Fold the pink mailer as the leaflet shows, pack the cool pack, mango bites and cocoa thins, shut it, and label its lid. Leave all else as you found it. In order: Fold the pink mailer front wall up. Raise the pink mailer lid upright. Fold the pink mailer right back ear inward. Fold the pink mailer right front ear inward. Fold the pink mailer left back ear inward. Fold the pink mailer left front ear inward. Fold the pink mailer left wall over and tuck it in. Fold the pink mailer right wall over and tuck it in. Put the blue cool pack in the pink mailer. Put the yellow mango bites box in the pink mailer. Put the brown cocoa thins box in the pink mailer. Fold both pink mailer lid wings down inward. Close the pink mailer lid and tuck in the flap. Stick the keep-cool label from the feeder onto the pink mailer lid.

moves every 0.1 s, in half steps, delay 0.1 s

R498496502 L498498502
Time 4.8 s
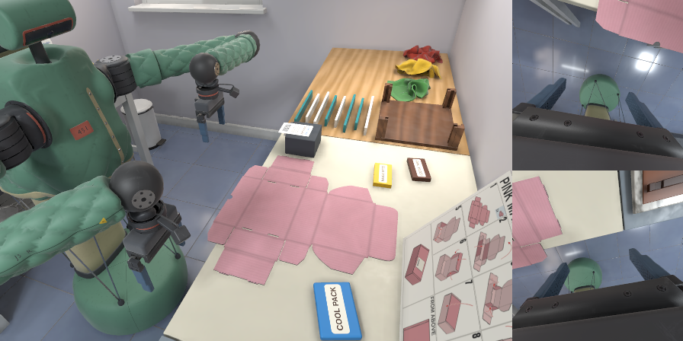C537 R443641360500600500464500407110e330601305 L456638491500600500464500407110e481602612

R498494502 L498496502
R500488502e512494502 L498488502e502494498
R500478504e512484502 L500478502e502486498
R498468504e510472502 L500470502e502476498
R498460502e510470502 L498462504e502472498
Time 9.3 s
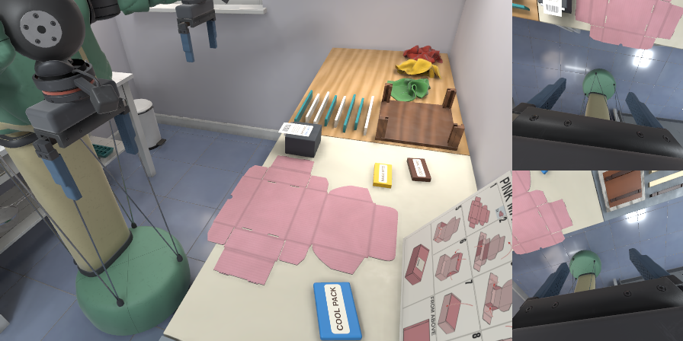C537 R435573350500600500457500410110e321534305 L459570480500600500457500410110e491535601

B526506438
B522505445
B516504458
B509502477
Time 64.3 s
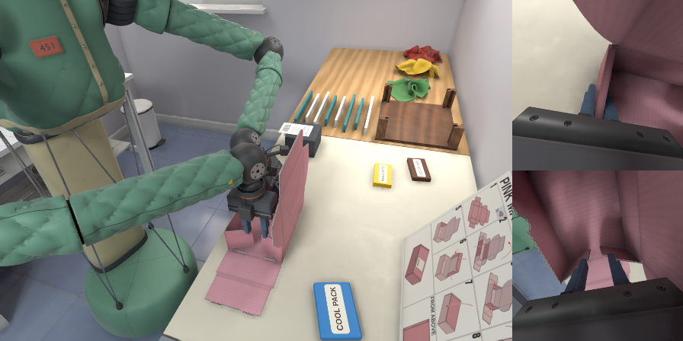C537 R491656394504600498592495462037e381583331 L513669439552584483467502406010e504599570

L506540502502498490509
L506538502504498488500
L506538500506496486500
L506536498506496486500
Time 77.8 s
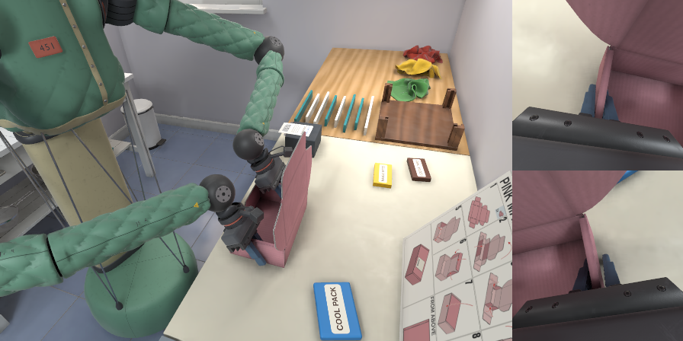C537 R495670383547585476463494407020e361608333 L515669436553583481464502407009e505598568

R506536498492504490500
Re502520514
hold
hold
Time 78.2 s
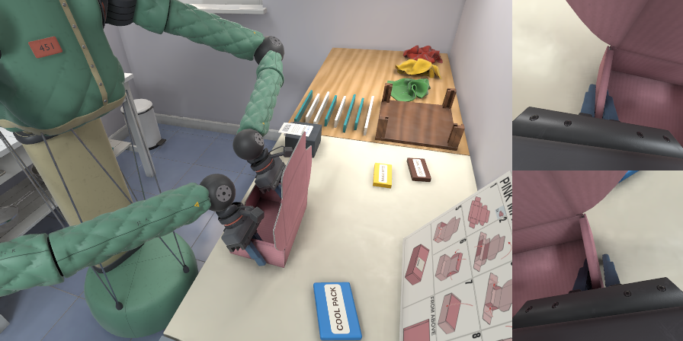C537 R495670383547584475463493407020e362607333 L515669436553583481464502407009e505598568

hold
R506526500496502488508 L500508498502500496512
R508516500498502488516 L502506498502498496527
R508508500500502488500 L506504496
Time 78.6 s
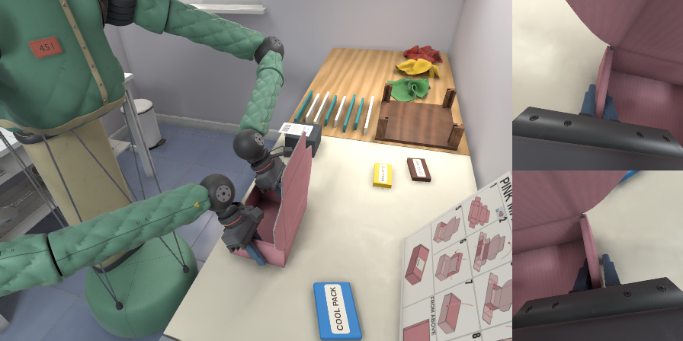C537 R495669383548584476463494407025e362607332 L515669436553583481464502407011e505598568

R508500498500502488500 L508504494
R506498498 L506502496
R502496500498500494500 L498496500
R494482502500500498500 L492484504500500498500
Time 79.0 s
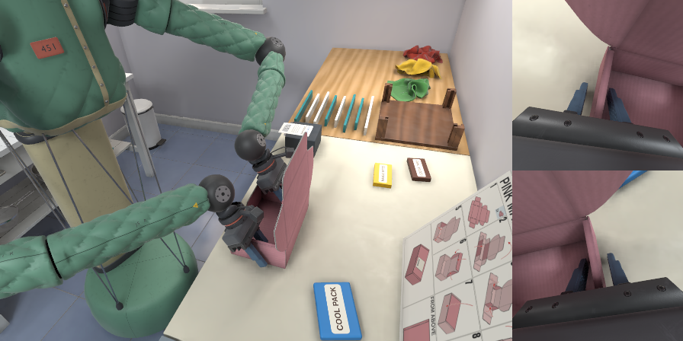C537 R496669383551583477463496407036e361607332 L517668435553583482465503407036e505598567

R484464504504500500500e498484490 L484466506498500502500
R468438509512500508500e493468480 L472440513498500512500e508472512
R454420509517496518508e491456472 L463424521499502522503e511460522
R440416496519486525500e483444464 L463416535501510532500e511448540
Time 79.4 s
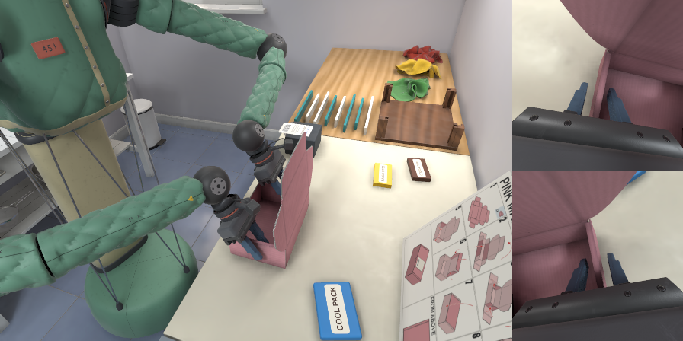C537 R493660384547586481464500407036e359604330 L513660437548586481464500407036e506595570

R433428476517474532526 L475426551505518534514
R440454442509458528500 L510450568507530526500
R454484415499442520514 L544480577508540514511
R479506409492434514500 L564502582508546506500
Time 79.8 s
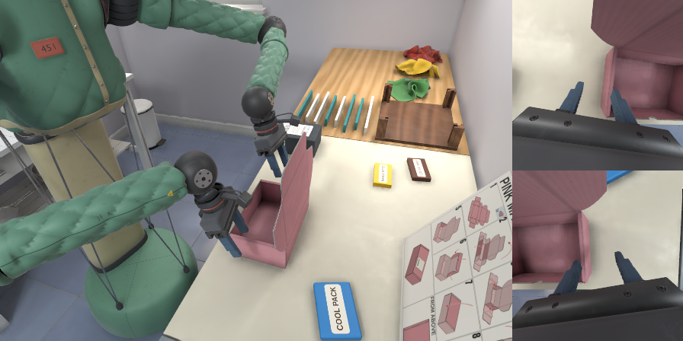C537 R481648377533594497485502401072e352591321 L512648448527594479450495413060e507583583

R506506416490434512511 L570506578506546502509
R534508421490432512500 L580508578506548500500e486452556
R554508428490432510510 L584508568506550500506
R574506436490432510500e587472520 L591506549508552500500
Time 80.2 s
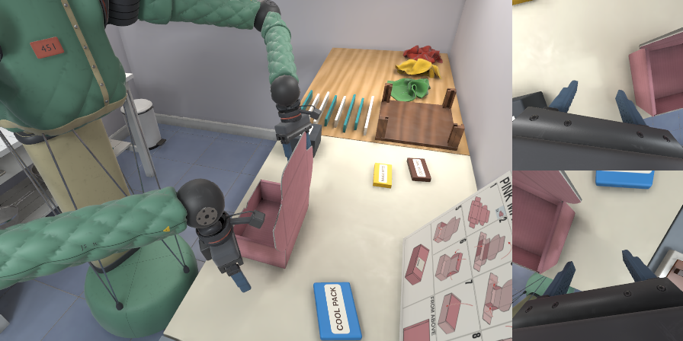C537 R484650360524597504533496406096e350583317 L528650464519595476424498435076e502573599

R582508442488432510508 L597506531508552500503
R591506447488432508500 L602504509508550500500
R591508453488432508504 L604506497506548500500
R589508467488434510500 L600504487506548500500
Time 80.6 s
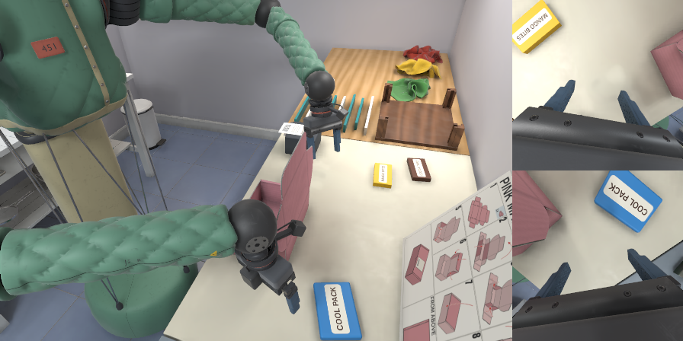C537 R504653347513599507577495436109e373577324 L551652469508597476405500469079e504569599

R594504481488432510500 L602504485506548500503
R596504503488432510500 L602502483506546498500
R595504517488436508500e637490600 L604502483506546498500e533514403
R579504526490446506500e619492597 L602502483508546498500e535514393
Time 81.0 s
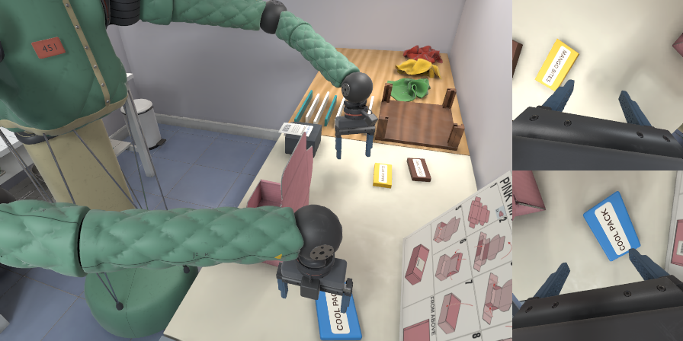C537 R525654346502600503598498479109e397574339 L573654466499598478400500503082e509571585

R555502520492460504500 L600502481508544498503e533516385
R526500511494478502500 L578502484506536498500e525518397
L558498488504528498500
L528498497502516498500
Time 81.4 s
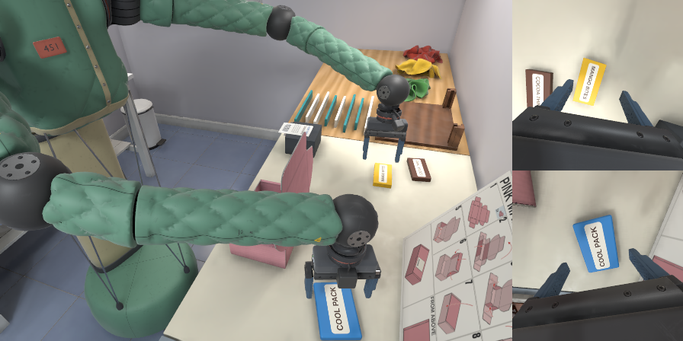C537 R533655348499600500600501498109e407572346 L590655463495598482404499527085e514572572

hold
hold
hold
R500514500
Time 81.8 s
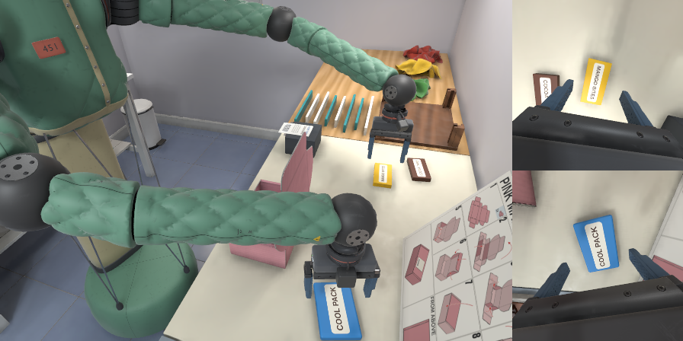C537 R532655349500600499600500498109e407572346 L592655463494598483405500531085e514572568

R502530500500500500497
R500546500 L498496498
R500548500
R498548500500500498497
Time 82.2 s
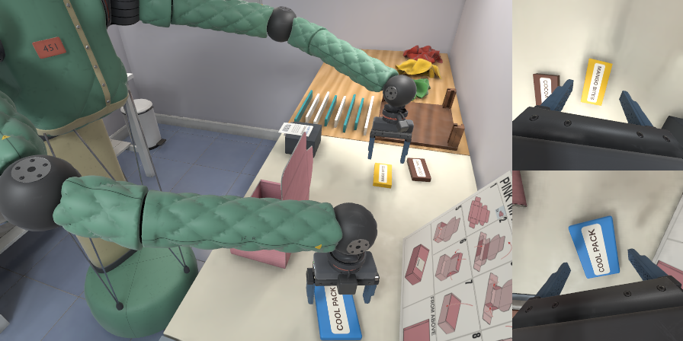C537 R533664348499600500600501498106e409577350 L592655463494598483405500531085e514572568

R498538502
R498526500
R498520500
hold
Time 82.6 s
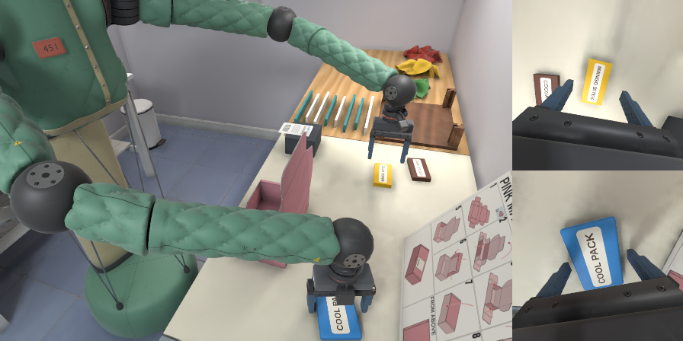C537 R534670349500600500600500498103e409580352 L592655463495598483405500531085e514572568

hold
R496496500
R496496500500500500497
hold
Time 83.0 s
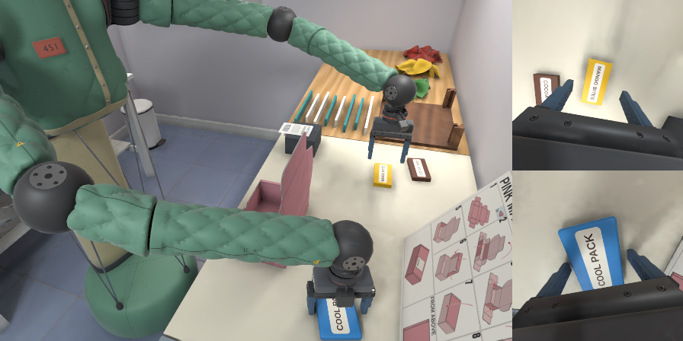C537 R533672349500600500600500498103e410581353 L592655463495598483405500531085e514572568

R496496500500500500497
R496496500
R496496500500500500497
hold
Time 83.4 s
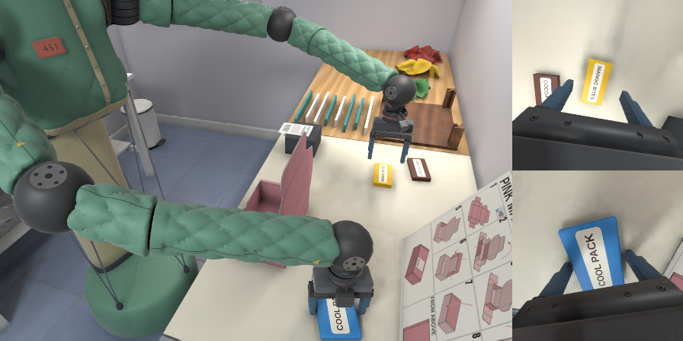C537 R533672348500600500600500498094e410581353 L592655463495598483405500531085e514572568

R498496500500500500497
hold
R496496502500500500497
hold
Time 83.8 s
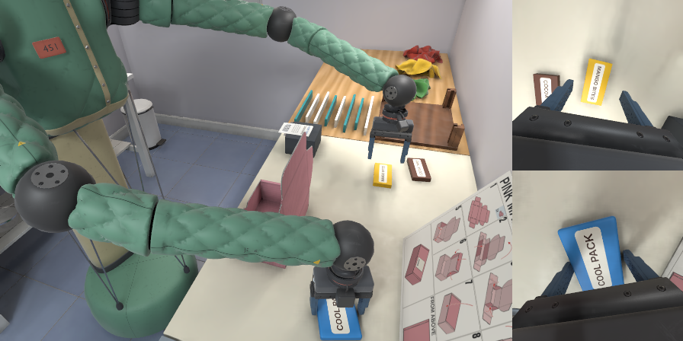C537 R534671348500600500600500498088e410581353 L592655463495598483405500531085e514572568

R496496500500500498497
hold
R496496500500500500497
hold
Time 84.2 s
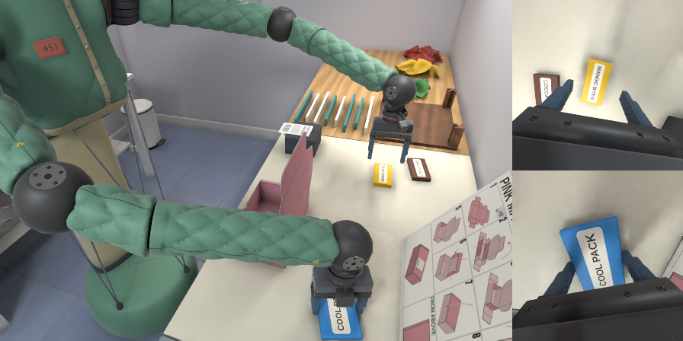C537 R533671349500600500600500498085e409581353 L592655463495598483405500531085e514572568

hold
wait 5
R496492500
R496484500
R498470500
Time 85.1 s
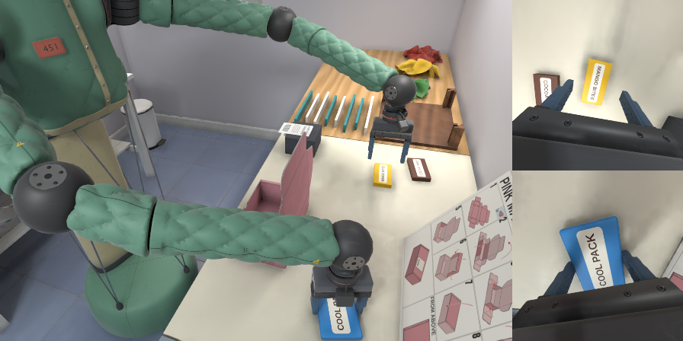C537 R533671349500600500600500498085e410581353 L592655463494598483405500531085e514572568

R498454500e520482515
R496440500e520476509
R496430500e516474508
R496434500e518478509
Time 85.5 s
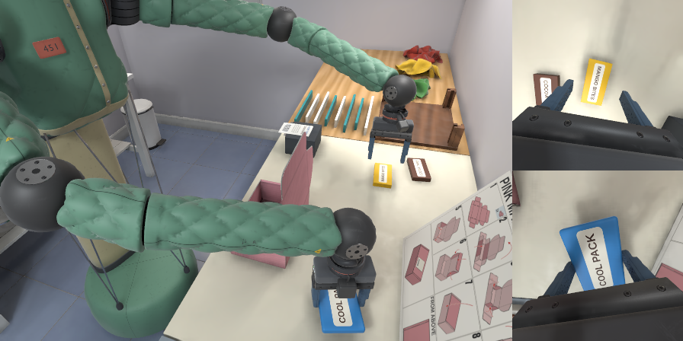C537 R533662348500600499600500498085e409577350 L592655463495598483405500531085e514572568

R498444500
R498462500
R498478500
hold
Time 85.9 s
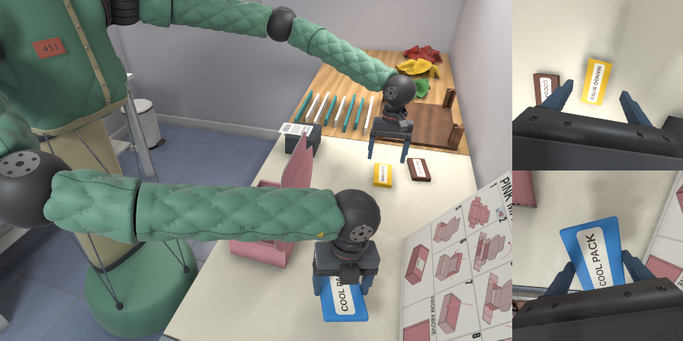C537 R534653349500600500600500498085e408571347 L592655463494598483405500531085e514572568

hold
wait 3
R494494500
hold
hold
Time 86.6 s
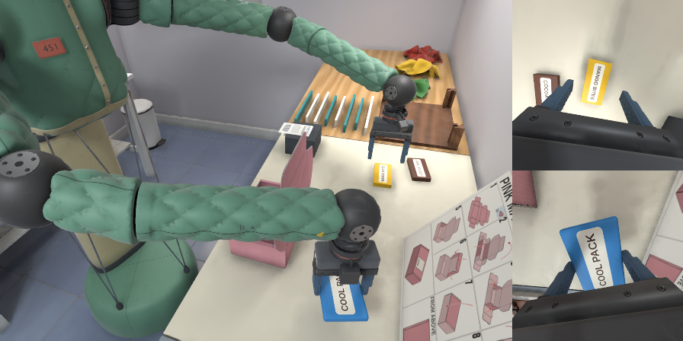C537 R533653349500600500600500498085e407571347 L592655463495598483405500531085e514572568

hold
R476486503500502500500
R454476503500504500500
R422470500500506500500
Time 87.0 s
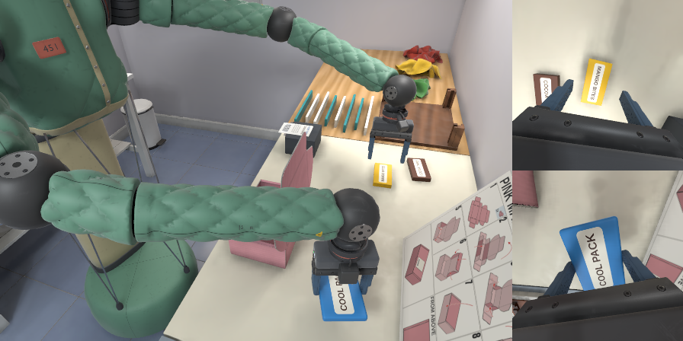C537 R532652349500600500600500498085e406571345 L592655463494598483405500531085e514572568

R402474503502508500500e432498444
R388482503502508500500e424500442
R386488505500508500500e422504448
R384494505500508500500e421508452
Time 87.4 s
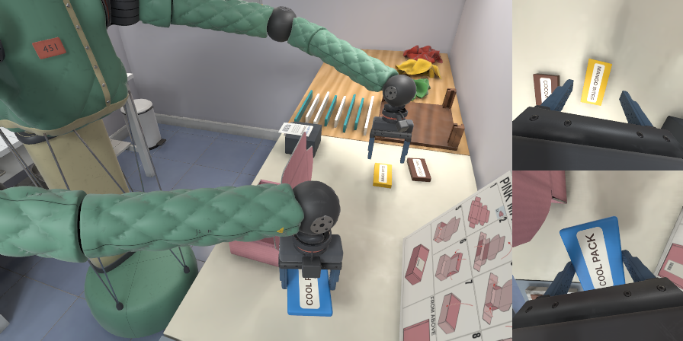C537 R514648350500600500600500493085e389569331 L592655463495598483405500531085e514572568

R388498505502508500500e423508458
R386498505502508502500
R386498507500508502500
R390498517500510502500
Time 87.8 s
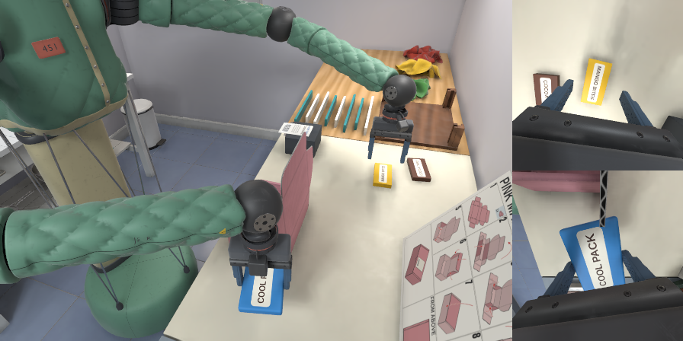C537 R489647351500600500599500486085e365569318 L592655463494598483405500531085e514572568

R399498535500512500500e437506478
R438498566502512500500e482512497
R481498591502512502500e526516513
R519498606500510502500e567522530
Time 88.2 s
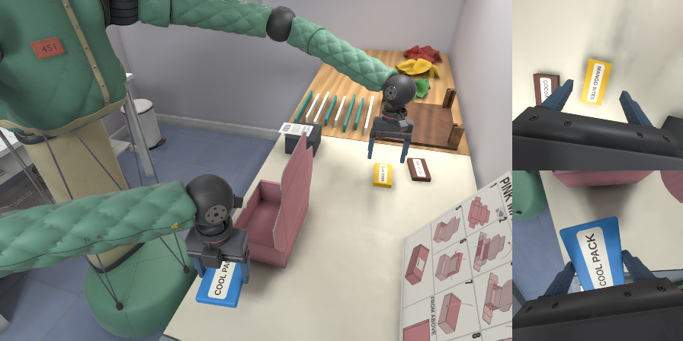C537 R473647360501600500598499479085e357570315 L592654463495598483405500531085e514572568

R539498603500508500500e583520538
R547498603500508500500e587522544
R547496597502508500500e589520547
R547496599502508500500
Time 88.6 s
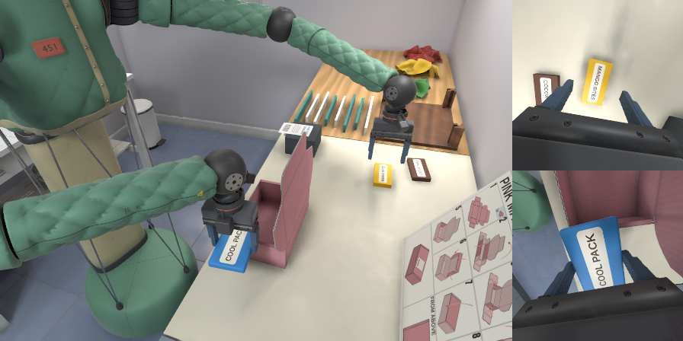C537 R480648379500600499596500473085e368573320 L593655463494598483405500531085e514573568

R547496599500508500500
R547498599500508500500
R547504595500508498500
R540524577500508498500e570526558
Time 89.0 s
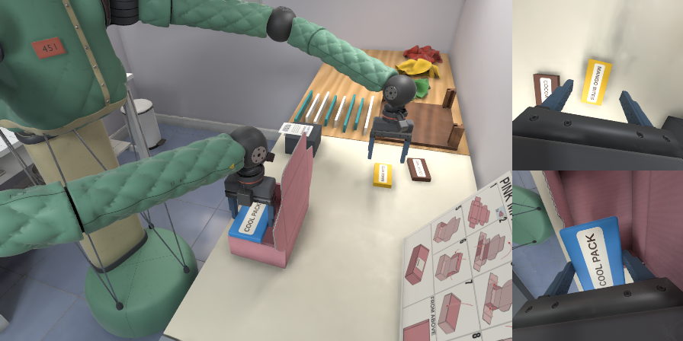C537 R490648399499600500595501467085e385576330 L592655463495598483405500531085e514572568

R532544561e558530554
R519562527500502500500e533536541
R508568508e517540532
R502564496
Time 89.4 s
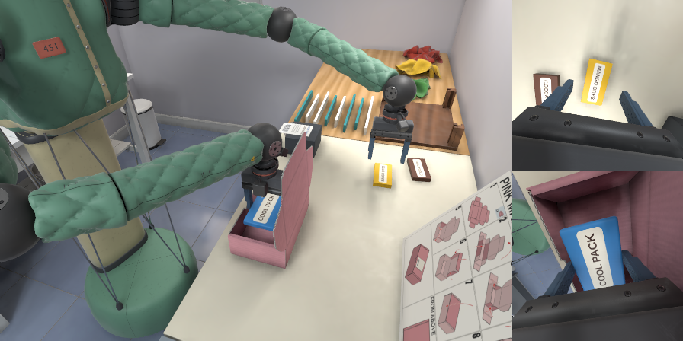C537 R498659412499600500593500464085e395584340 L592655463494598483405500531085e514572568

R500552498
R500536500
R500522500500500498509
R496510500
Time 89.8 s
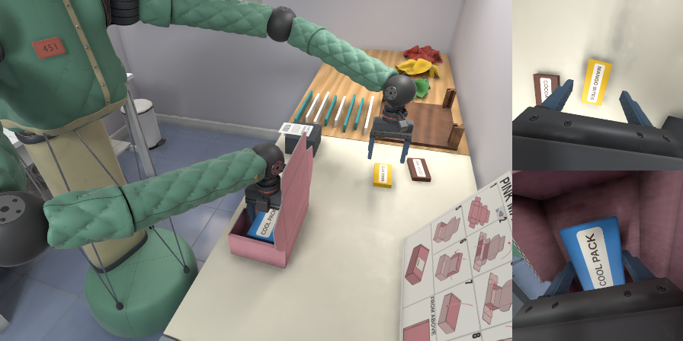C537 R498668412500600500593500464085e395588342 L592655463495598483405500531085e514572568

R496502498
hold
hold
hold
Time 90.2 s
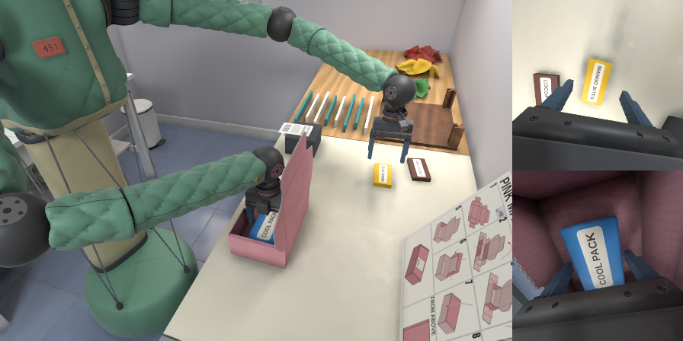C537 R498670412500600500593500464094e395589343 L592655463495598483405500531085e514572568

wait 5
R498484500 L498512500500500500497
R498466500 L498528502
R496438500 L498544502
R490416500500500500497e508464490 L500548502500500500497
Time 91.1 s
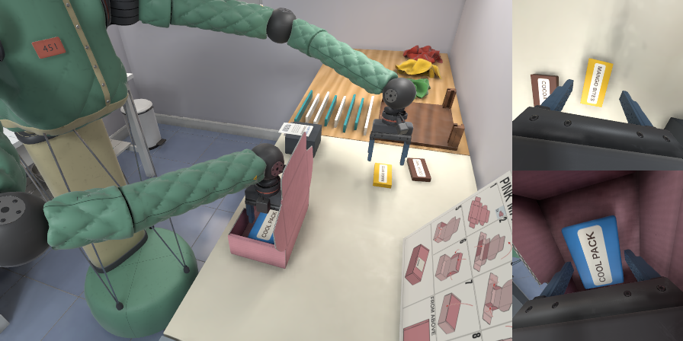C537 R499667411500600500593500464094e395587342 L593658463494598483405500531083e514574567

R484400488502500500500e497456478 L498546500
R473404473506500498500e477462467 L498536500500500498497
R462430445510500496497e447478454 L496526500
R454452421514500494500e422490444 L496518500500500500497
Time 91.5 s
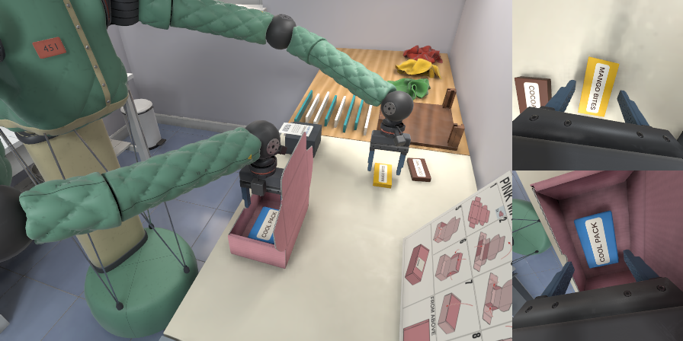C537 R495647408502600502593499464088e388577333 L593669463494598483405500531077e513579564

R449472409516500492497e410500445
R449474405518500491500e406502449 L498500498500500500497
R449472405518500491497e407500455 L498496500
R451472409516498492500e413500462 L498496500500500498497
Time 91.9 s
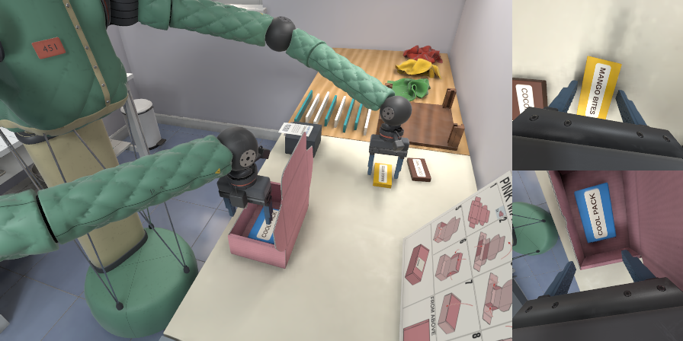C537 R485641389507599513593498464082e367576320 L593671463494598483405500531071e513580564

R451474409516500492497e413498466 L498496502
R451472407518500491500 L498496502500500500497
R457468407520500491497 L496496500
R473466411520498489500 L496496498500500500497
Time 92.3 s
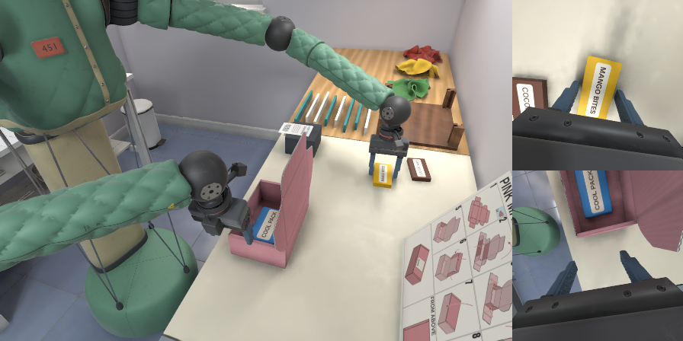C537 R477636373513596524593497464079e351575315 L593671464495598483405500531065e513579564

R518462435522498487497 L498490500
R565458466524498487500 L498478500500500500497
R594464503524500489497e577516524 L500464502
R601470521518500491500 L500452500500500500497
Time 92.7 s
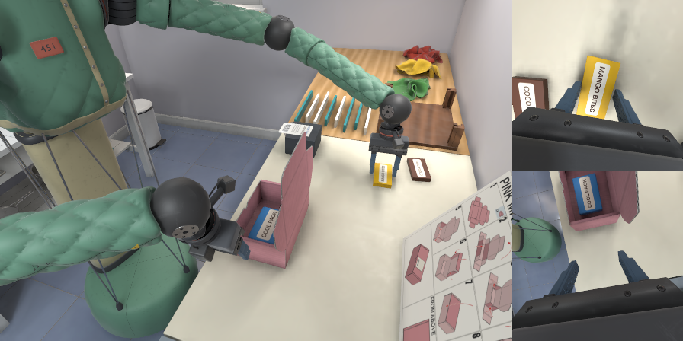C537 R480629359520590539593495464073e344576313 L593669464494598483405500531059e513579564

R587474526514500492497 L500436502e510478490
R559480518510500494500 L496430502500500500497
R528486509504500496497 L494434500
L494448498502500500497
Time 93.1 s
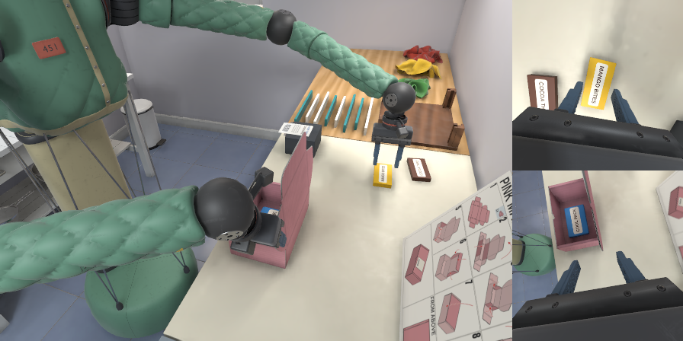C537 R497625363524584548593494464067e357578317 L593659463494598483405500531053e514574567

R498496500500500500497 L496470500
L498488500500500500497
R498500500500500500497
L498498500500500500497
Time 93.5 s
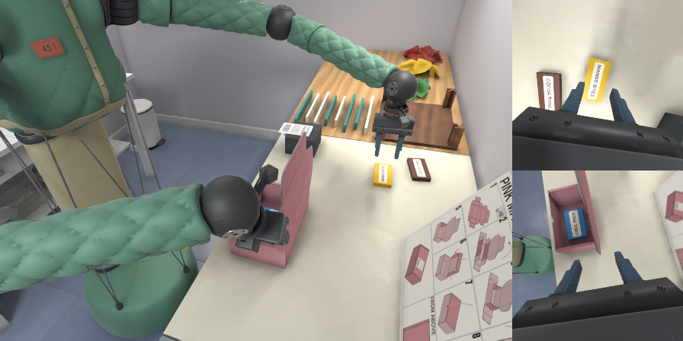C537 R499624363524584549593494464058e359578318 L593652463494598483405500531047e515572568

R496498500500500498497
L496494500500500500497
R496496500500500500497 L496492498
L496492498500500500497
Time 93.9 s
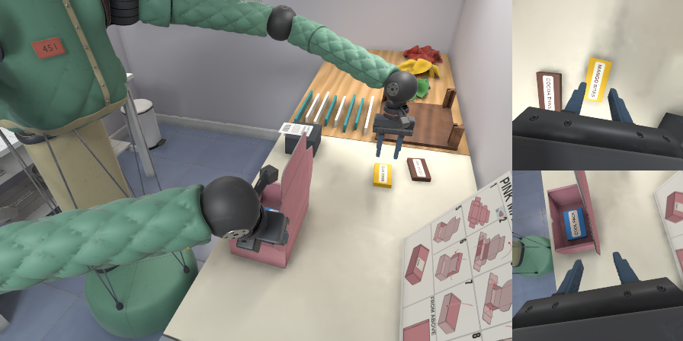C537 R499624363525584549593493464055e359578318 L593652464494598484405500531041e515571568

R498496500500500500497
L498496500500500498497
R496496500500500500497
L496496500500500500497
